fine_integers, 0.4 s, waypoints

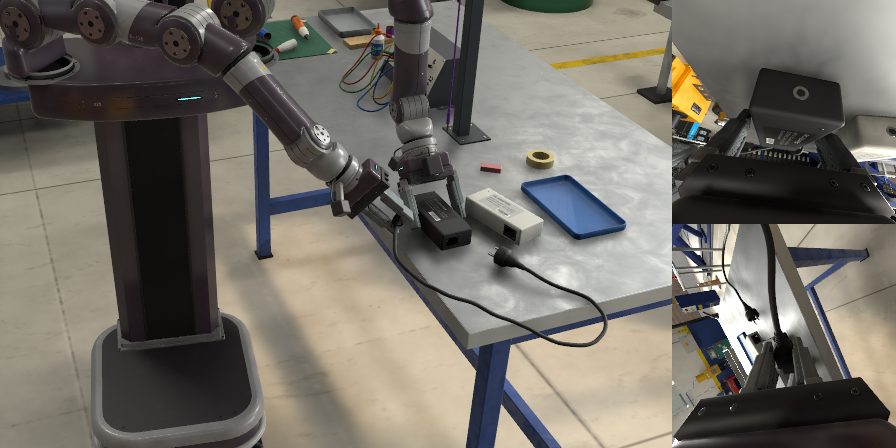R 403 419 78, 16 72 -67, -16 -65 -74, 27. L 324 520 23, 63 12 -76, -19 98 0, 88. Camera 1734 -12 955, -82 19 -54, 22 98 2
40345,41882,7832,-22965,2659,-981,2655,32412,52036,2311,-2347,24294,812,8791

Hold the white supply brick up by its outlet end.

40345,41916,7855,-22958,2653,-1005,1678,31727,51961,3711,-2342,24315,808,8791
